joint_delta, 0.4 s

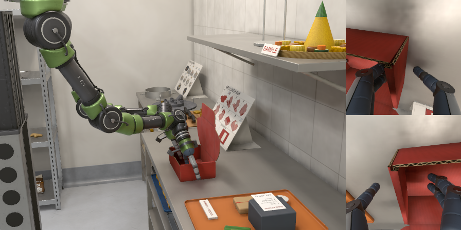R joints -25 24 60 -45 -93 -56, 610 -82 900, 26 -7 -96, 3 100 -6, 101, tips 0 -59 145, 12 59 147, -12 59 147. L joints -12 12 77 -31 -78 -68, 609 141 893, 34 -22 -91, 5 97 -22, 36, tips 0 30 147, 12 -23 147, -12 -23 146. Torso joints 773. Base. Camera 195 -1541 1571, 21 94 -27, 97 -23 -3

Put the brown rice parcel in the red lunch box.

R490470626493425438501t500500500i500500500m500499500 L511462640510418438494t500494499i500501499m500500500
